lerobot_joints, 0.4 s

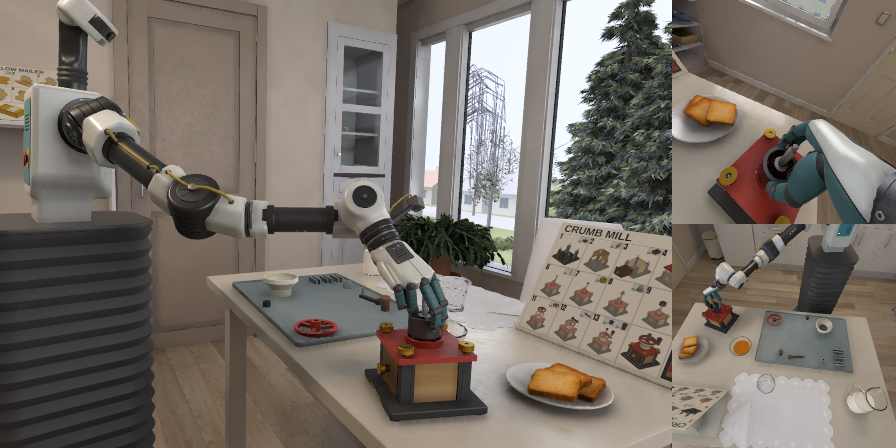R joints 30 55 49 15 -65 82, 402 -799 892, 29 -6 -96, -21 -98 0, 48, tips 16 14 124, 24 77 125, 6 77 125, -10 42 56, -22 42 51. Torso joints 327. Base. Camera -199 -1315 1143, 61 78 -12, 79 -61 3
{"j1.pos": 30.1, "j2.pos": 55.0, "j3.pos": 49.2, "j4.pos": 14.6, "j5.pos": -65.1, "j6.pos": 82.5, "grip.pos": 50, "thumb_x.pos": 16.2, "thumb_y.pos": 13.6, "thumb_z.pos": 124.3, "index_x.pos": 24.1, "index_y.pos": 77.0, "index_z.pos": 125.3, "middle_x.pos": 6.0, "middle_y.pos": 76.8, "middle_z.pos": 125.3, "ring_x.pos": -9.9, "ring_y.pos": 42.3, "ring_z.pos": 55.9, "little_x.pos": -21.8, "little_y.pos": 42.1, "little_z.pos": 50.7, "t1.pos": 326.6, "forward.pos": 0.0, "left.pos": 0.0, "turn_left.pos": 0.0}

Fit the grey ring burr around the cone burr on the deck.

{"j1.pos": 30.6, "j2.pos": 54.3, "j3.pos": 47.6, "j4.pos": 13.9, "j5.pos": -63.7, "j6.pos": 82.4, "grip.pos": 35, "thumb_x.pos": 16.2, "thumb_y.pos": 43.6, "thumb_z.pos": 117.3, "index_x.pos": 22.8, "index_y.pos": 61.1, "index_z.pos": 122.4, "middle_x.pos": 6.2, "middle_y.pos": 61.3, "middle_z.pos": 121.2, "ring_x.pos": -10.0, "ring_y.pos": 42.9, "ring_z.pos": 55.8, "little_x.pos": -21.2, "little_y.pos": 41.7, "little_z.pos": 50.9, "t1.pos": 326.7, "forward.pos": 0.0, "left.pos": 0.0, "turn_left.pos": 0.0}
